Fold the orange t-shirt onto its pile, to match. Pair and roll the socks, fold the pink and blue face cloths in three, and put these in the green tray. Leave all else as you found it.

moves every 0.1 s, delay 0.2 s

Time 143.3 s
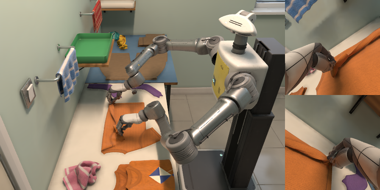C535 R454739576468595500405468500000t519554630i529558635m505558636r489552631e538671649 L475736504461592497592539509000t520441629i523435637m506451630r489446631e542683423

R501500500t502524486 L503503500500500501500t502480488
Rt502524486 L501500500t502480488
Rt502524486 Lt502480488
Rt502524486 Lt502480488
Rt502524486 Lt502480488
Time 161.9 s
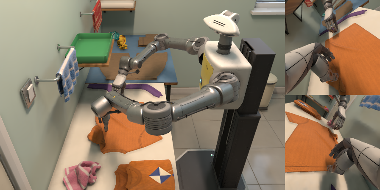C535 R466732579493598484457483411032t515526634i525575636m507575635r488576631e541675671 L452725504501600500521500402053t513484634i525415635m507415635r489414631e518645423

hold
hold
hold
hold
hold
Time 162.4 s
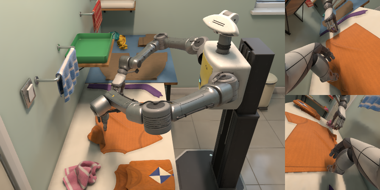C535 R466731579493598484458482411032t515526634i525575636m507575635r488576631e540675671 L452723504500600500521500402053t513484634i525415635m507415635r489414631e516645423

hold
R489501497502497500500r500499500 L494502499t500498500i500503500m500503500r500503500
R475505495503495499500t500501500m500499500 L486507498t500493500i499504500m500502500r500505500
R468506493504494498500 L481510497t500498500i500501500r500501500
R469505494504493499500 L482509497t500497500i500503500m500503500r500502500
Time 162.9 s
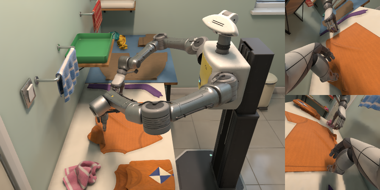C535 R464732579493599485459483410032t515526634i525575636m507575635r488576631e538675670 L451724504500600500521500402052t513483634i525415635m507415635r489415631e516646424

R470503494504493500500 L483507497t500497500i500504500m500505500r500504500
R471503494504494500500 L484507498i500505500m500505500r500505500
R471504494505494499500 L483507498t501496500i500505500m500505500r500505500
R470505494505493499500 L483509498500501501500t500499500i500501500m500501500r500503500
R469507494506492499500 L483516498t501490498i499506499m500503499e490516520
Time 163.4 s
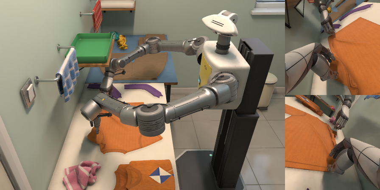C535 R447735576497600491470490405031t515527634i525575636m507574635r488575631e524676656 L441729503500600500521500402040t514477634i525421635m507421635r489421631e512652430

R471508494506492499500 L484521498t500501500i500501500m500501500
R483505496504495500500 L491515499t500499500i500501500
R495501499 Lt500490498i500506499m500504499r500505500
L502498501t500501500i500499500m500501500r500501500
Lt500502501r500499500
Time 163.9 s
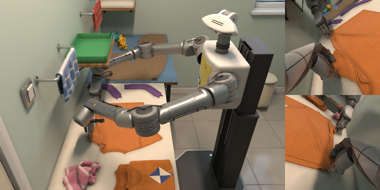C535 R432739574501600499482499402031t515527634i525575636m507574635r488575631e512676637 L432737502500600500520500402033t515474634i525425635m507424635r489424631e508660437

Lm500498501
hold
Lt500501500
R501499500 L501499500
hold
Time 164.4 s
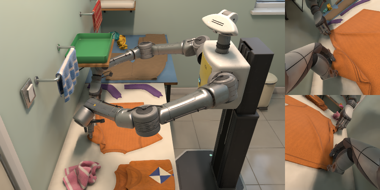C535 R432739574500600500482500402031t515527634i525575636m507574635r488575631e512676637 L432737502500600500520500402033t515474634i525425635m507425635r489424631e508660437

R501499500
hold
R501499500
R501501500 L502502500
R502505500 L503507501
R503509499 L504511501
R504511499 L503511501
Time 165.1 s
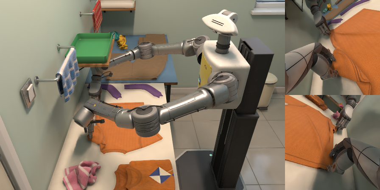C535 R432740574500600500482500402031t515527634i525575636m507574635r488575631e512676637 L432738502500600500520500402033t515474634i525425635m507425635r489424631e508660437

R503509499 L503506501
R502505499 L502499501
L502498500
R502504500 L501501500
L500503500
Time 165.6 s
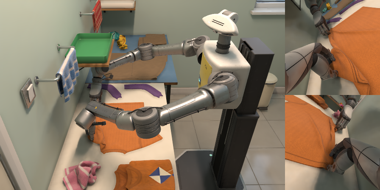C535 R432743574499600500482500402031t515527634i525574635m507574635r488575631e512678636 L433742503500600500520500402033t515474634i525425635m507425635r489424631e508662438

R502503500 L500502500
L501501500
hold
Ri499500500 L501501500
hold
L501502500
hold
Rt500501500i501500500r500497500 Lt500498500i500502500m500502500r500503500
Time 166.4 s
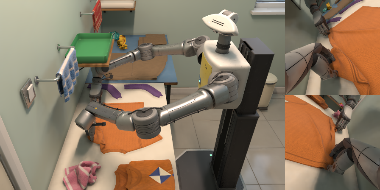C535 R433743574500600500482500402031t515527634i524574635m507574635r488575631e512678636 L433743503499600500520500402033t515474634i525425635m507425635r489424631e508663438

R501503499t501507498i500497499m500498499r500494500 Lt500494499r500506500
R501503498t501514497i500493499m500496499 Lt501488497i500505499m500503499
R501503497t501517495i499491498m500495498 Lt501483496i499508499m500505499r500504500
R501502498t501513497 Lt501487497i499508499
R501502498t500508498i500495499m500497500r500498500 Lt500492498i499506499m500504499r500502500
Rt499504499 Lt499495499i500504499m500503500r500503500
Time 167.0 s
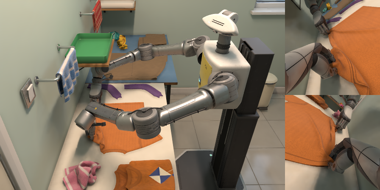C535 R432743573500600499482499402014t517539632i524568634m507570634r488569631e512678635 L433743503499600500520500402018t517463632i525430634m507428634r489430631e508664438

R501502498501500500500t499503499i500497499m500498500r500497500 L502501500t499496499i500504499m500503500r500504500
R501502498t499504499i500497500m500497500r500497500 Lt499496499m500503500
R501502498t499504499i500497500 Lt499496499i500504500m500503500r500503500
R501502498t499504499r500498500 L501502500t499496499
R501502498t499505499i500497500m500499500r500498500 Lt499495499m500503500r500502500
